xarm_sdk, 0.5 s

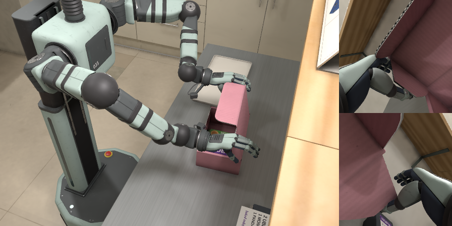R 710 -172 1008, 79 4 -61, 60 3 80, 70, tips 11 -2 105, 17 81 105, 3 80 105, -11 81 102. L 620 116 987, 71 10 -70, -69 -12 -72, 70, tips 13 2 104, 17 -80 105, 3 -81 105, -11 -82 103. Base. Camera 752 -837 1779, -28 67 -69, 92 38 -1
right.set_servo_cartesian([709.7, -172.3, 1008.4, 127.3, -0.2, 93.1])
right.set_gripper_position(739)
right.move_thumb(10.7, -2.0, 104.6)
right.move_index(17.2, 80.9, 105.4)
right.move_middle(3.4, 80.4, 105.0)
right.move_ring(-10.5, 81.0, 102.4)
left.set_servo_cartesian([619.7, 116.2, 987.4, -134.2, -1.0, -81.2])
left.set_gripper_position(741)
left.move_thumb(12.7, 2.2, 104.4)
left.move_index(17.2, -80.4, 105.4)
left.move_middle(3.3, -80.9, 105.4)
left.move_ring(-10.8, -81.5, 102.5)
base.move(0.0, 0.0, 0.0)

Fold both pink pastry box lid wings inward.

right.set_servo_cartesian([684.6, -159.9, 1002.8, 129.9, -0.5, 92.7])
right.set_gripper_position(745)
right.move_thumb(16.1, -2.0, 104.5)
right.move_index(17.2, 81.5, 105.4)
right.move_middle(3.4, 80.2, 105.0)
right.move_ring(-10.5, 81.2, 102.4)
left.set_servo_cartesian([619.2, 114.2, 987.0, -134.2, -0.8, -81.4])
left.set_gripper_position(740)
left.move_thumb(13.7, 1.9, 104.5)
left.move_index(18.4, -80.8, 105.4)
left.move_middle(3.3, -81.2, 105.4)
left.move_ring(-10.8, -81.7, 102.6)
